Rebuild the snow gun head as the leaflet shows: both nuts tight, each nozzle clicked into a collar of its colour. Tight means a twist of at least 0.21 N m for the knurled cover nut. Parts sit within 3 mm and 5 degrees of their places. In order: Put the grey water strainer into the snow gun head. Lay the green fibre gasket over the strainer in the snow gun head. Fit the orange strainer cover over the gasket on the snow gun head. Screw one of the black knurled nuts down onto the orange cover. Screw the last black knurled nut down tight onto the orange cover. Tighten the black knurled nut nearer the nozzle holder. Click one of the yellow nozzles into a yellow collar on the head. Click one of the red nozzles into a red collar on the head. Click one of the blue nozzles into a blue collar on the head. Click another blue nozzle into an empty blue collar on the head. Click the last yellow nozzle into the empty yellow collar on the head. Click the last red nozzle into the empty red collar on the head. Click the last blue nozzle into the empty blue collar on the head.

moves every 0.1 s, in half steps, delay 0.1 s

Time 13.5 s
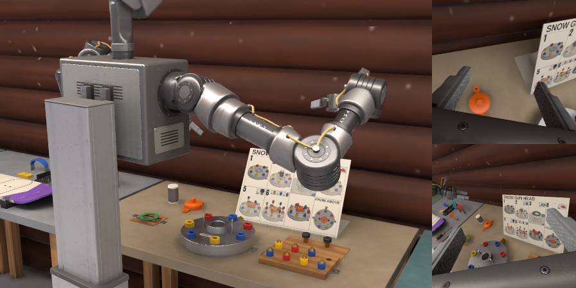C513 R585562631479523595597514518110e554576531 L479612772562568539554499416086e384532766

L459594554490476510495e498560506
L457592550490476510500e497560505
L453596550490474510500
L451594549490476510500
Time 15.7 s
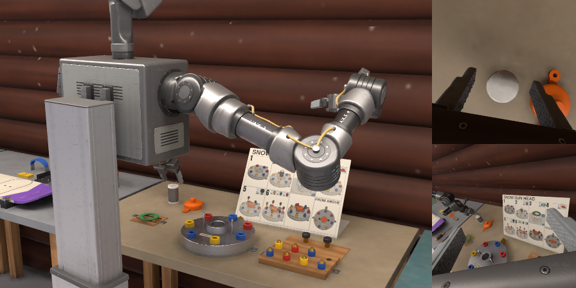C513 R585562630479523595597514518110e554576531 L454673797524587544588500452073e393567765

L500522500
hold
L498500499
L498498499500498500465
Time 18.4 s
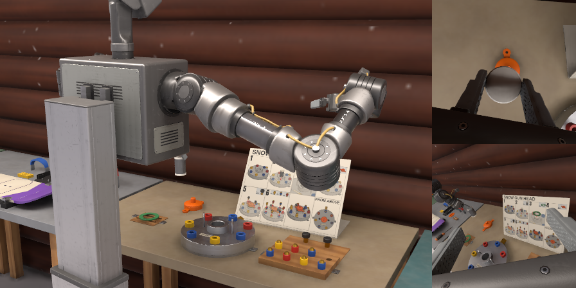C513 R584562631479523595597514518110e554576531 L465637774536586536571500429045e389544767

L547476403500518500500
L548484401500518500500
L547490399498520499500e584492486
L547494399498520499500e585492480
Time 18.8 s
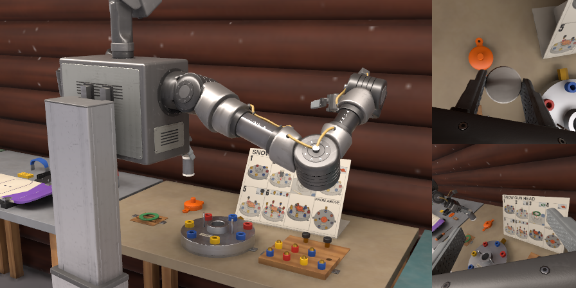C513 R585562631479523595597514518110e554576531 L475633754539587531561500421045e403541766

L547498399500520500500e593494473
L548498397500518500500
L546500397500518500500
L546500397500518500500
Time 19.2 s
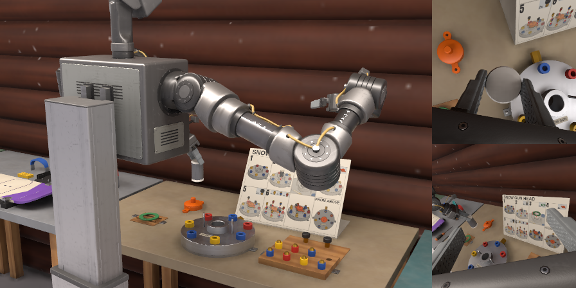C513 R585562631479523595597514518110e554576531 L485632733543587525550500413045e421539760

L544500399500518500500
L546502400500518500500e589504443
L546514400500520500500e584510440
L545526402500520500500
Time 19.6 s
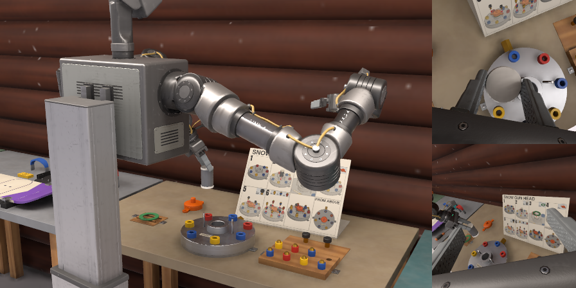C513 R585562631479524595597514518110e554576531 L494633712546587519538500408045e440540750

L538548415498518499500
L531566429498518499500
L520582451500518500500
L512582469500516500500
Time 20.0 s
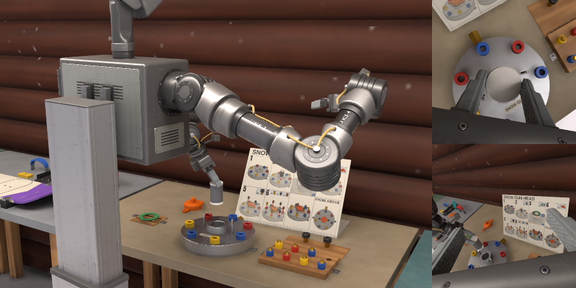C513 R585562630479523595597514518110e554576531 L502644695548587513525500403045e453549739

L505570486498512499500e488560504
L501552496498510499500
L499530502
hold
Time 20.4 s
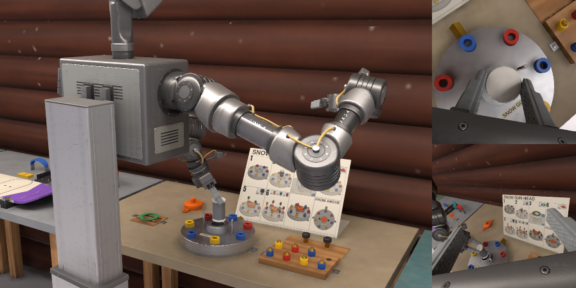C513 R585562631479523595597514518110e554576531 L503657692549587508517500401045e452562738

hold
hold
L497500500
L494500498502500501500
L494504498
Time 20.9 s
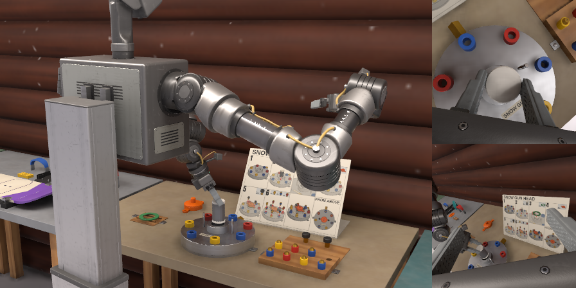C513 R585562630479523595597514518110e554576531 L503658692549587508517499401045e451564739

L496508499
L497510500
L499512502
L500512500
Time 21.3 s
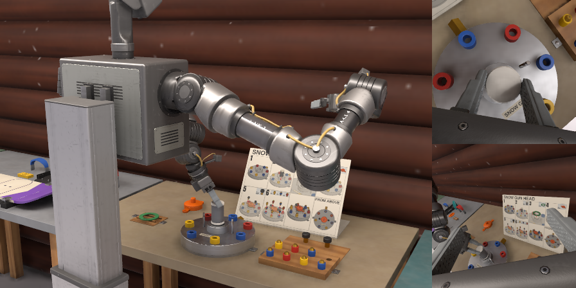C513 R585562630479523595597514518110e554576531 L502659692549587509517500401045e452565738

L500512500
L500510500
L500510500
L498512499
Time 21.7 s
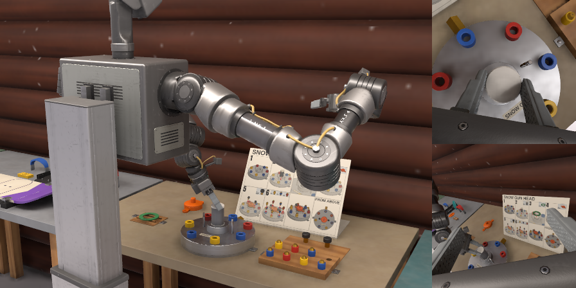C513 R585562631479523595597514518110e554576531 L502662692549587509517500401045e451567738

L497512500
L499512502
L500512500
L500512500
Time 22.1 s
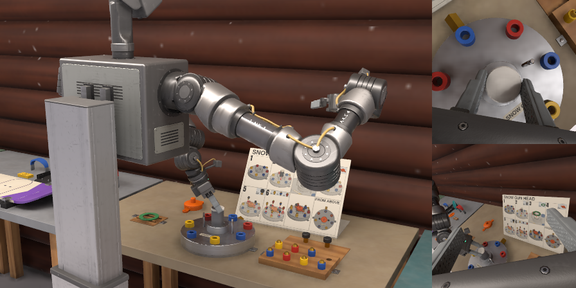C513 R585562631479523595597514518110e554576531 L502664692549587509517500401045e450569738

L500510500
L500510500
L498512499
L498512499
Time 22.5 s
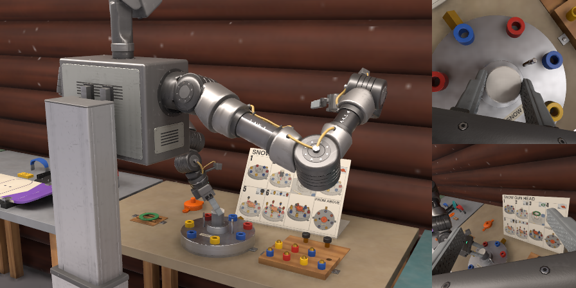C513 R585562630479523595597514518110e554576531 L502667692549587509517500401045e450571738

L500512500
L500510500
L499510502
L499512502
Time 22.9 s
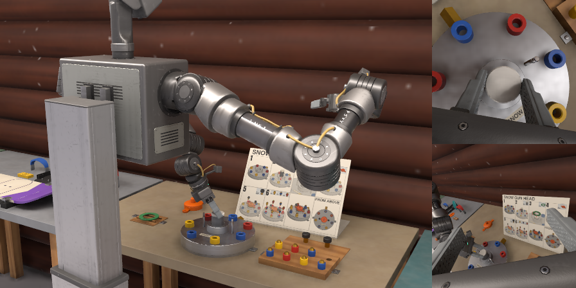C513 R585562631479523595597514518110e554576531 L502669692549587509517500401045e450573738

L500512500
L498512499
L498512499e492516501
L499512502e489520502
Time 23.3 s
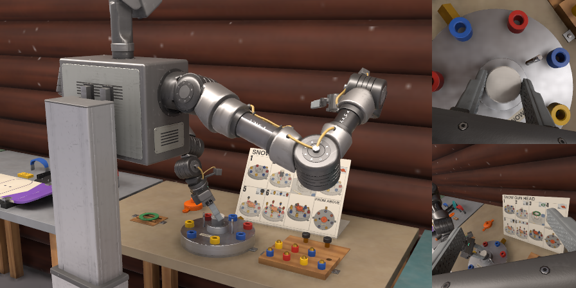C513 R585562631479523595597514518110e554576531 L502672692549587509517500401045e449575737

L500510500e492516501
L500510500e493514500
L500512500e493514500
L499512502e493514500
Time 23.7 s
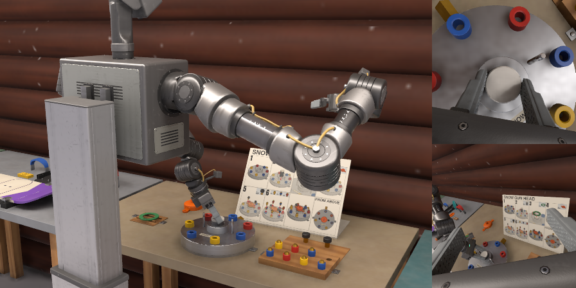C513 R585562631479523595597514518110e554576531 L502674692549587509517500401045e448578737

L498510499e493514500
L500500500e501500498
hold
hold
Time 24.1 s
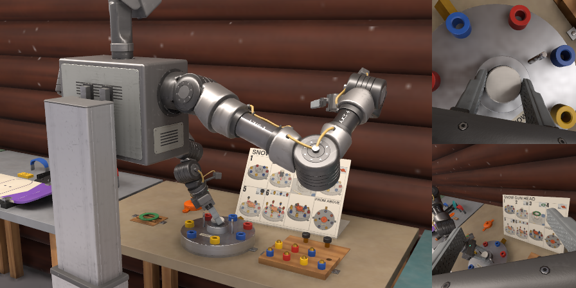C513 R584562630479523595597514518110e554576531 L502675692549587509517500401045e447580737

hold
hold
hold
L497500500500500500516
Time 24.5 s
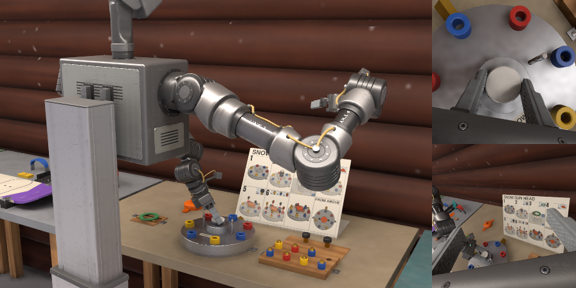C513 R585562630479523595597514518110e554576531 L502675692549587509517500401045e447579737

hold
hold
hold
L500492500
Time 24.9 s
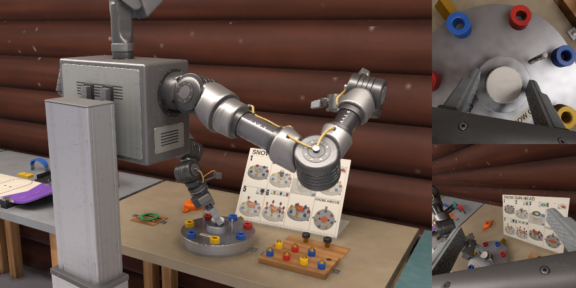C513 R585562631479523595597514518110e554576531 L502675692549587509517500401061e447579737

L500472500500498500500
L491454509500494500505
L468448529500486500500
L441458549499478502510
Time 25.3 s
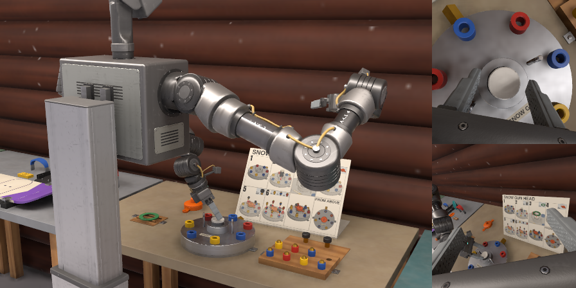C513 R585562630479523595597514518110e554576531 L501669693549587510520500402066e447577739

L423482563499474502500e456484542
L415504572499472502505
L412516575499470502500
L411520574498470503505
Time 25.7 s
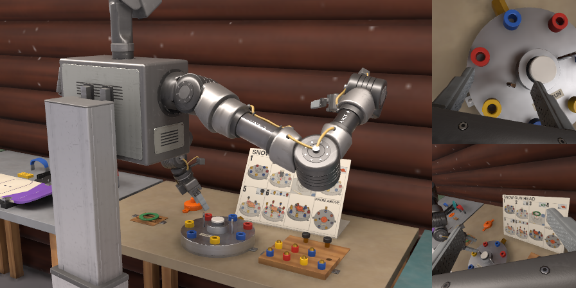C513 R585562630479523595597514518110e554576531 L485666706545587518538500407076e438573747

L413522571498472503500e422506538
L413522571500472503505e413510539
L415522572500472503500e391524536
L413522571499472502505
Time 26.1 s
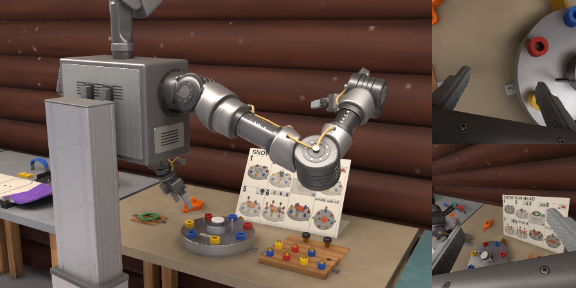C513 R585562630479523595597514518110e554576531 L468670721539588526556500417086e421575756

L410522571499472502500
L413520571499472502504
L413520571499472502500e381506512
L415522568499474502504e384506504
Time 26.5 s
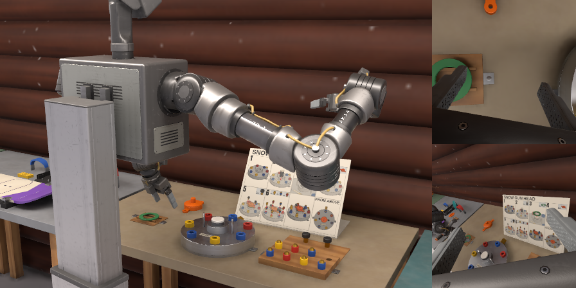C513 R584562631479523595597514518110e554576531 L450674736532589532571500430095e398578761

L421526564499474502500
L435530554499476502500
L459538534499482502500
L480538515500488500500
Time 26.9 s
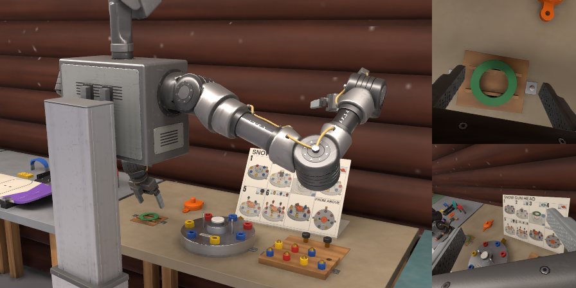C513 R584562631479523595597514518110e554576531 L435680748525590536583500444099e378578762

L495524504
hold
hold
hold
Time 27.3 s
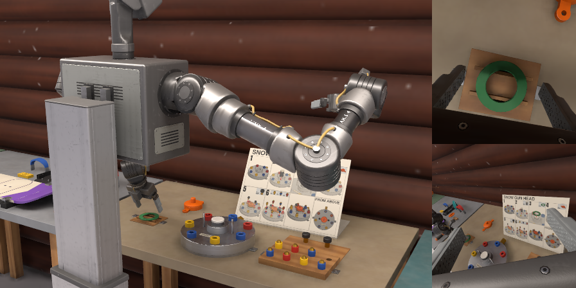C513 R585562631479523595597514518110e554576531 L433684749524590537585500447099e376581761

L500514497
L500526493
L500528493
L500522497
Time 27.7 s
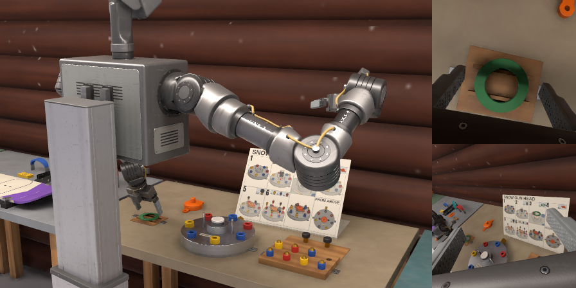C513 R584562631479523595597514518110e554577531 L433688748524590537585500447099e377583760

L500518500e494518491
L500516500e490518490
Le493512493
hold
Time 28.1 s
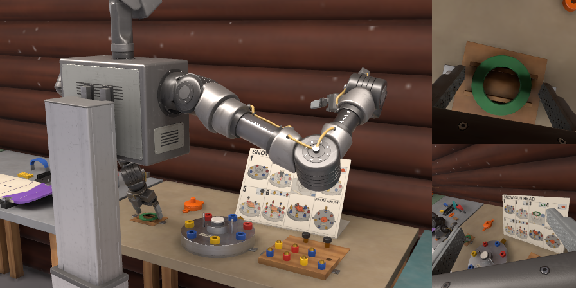C513 R585562631479523595597514518110e554576531 L433691748524590537585500447099e376587758

L498500499
L498500499500500500474
hold
L500502500
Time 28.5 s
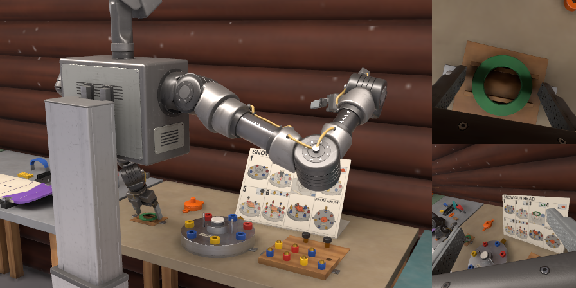C513 R585562631479523595597514518110e554576531 L433691748524590537585500447090e376587758

hold
hold
hold
L500478500499502502500
L504452498499506502500
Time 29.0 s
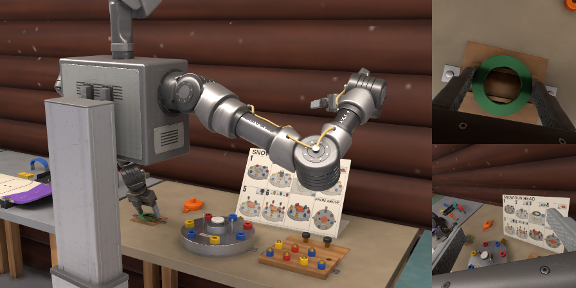C513 R584562630479523595597514518110e554576531 L433691748524590537585500447079e376587758

L513426492500514500500
L524416480500520500500
L540414467502524501500
L558424456502524501500e573468518
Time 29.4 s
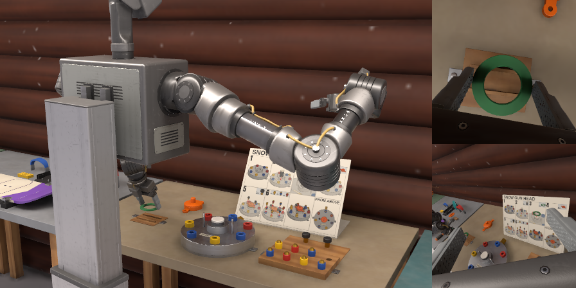C513 R584562631479523595597514518110e554576531 L435678746527590535580500440079e374580761

L574440444500524500500e604474512
L583454438500524500500e624480505
L586468434500526500500
L585480432499526502500
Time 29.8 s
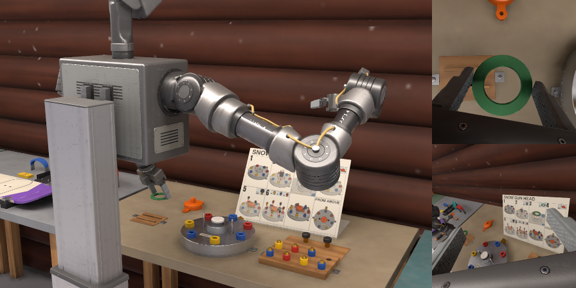C513 R585562631479523595597514518110e554576531 L449665735532590530568500427079e392574763

L586488431499524502500
L586492431500524500500
L587496429501524498500e601506461
L586500431500524500500e590504459
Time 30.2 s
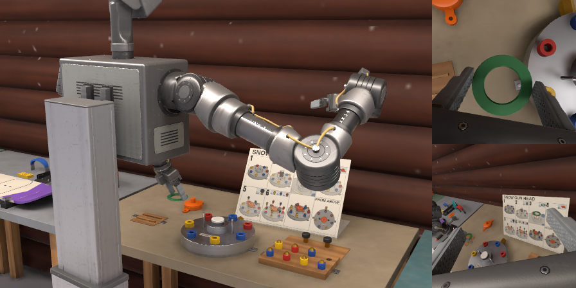C513 R584562631479523595597514518110e554576531 L467662721537590524554500416079e416575758

L587500429500526500500e584504457
L587500429500526500500e576506455
L585498428500526500500e571504455
L583500431498524499500e562504453
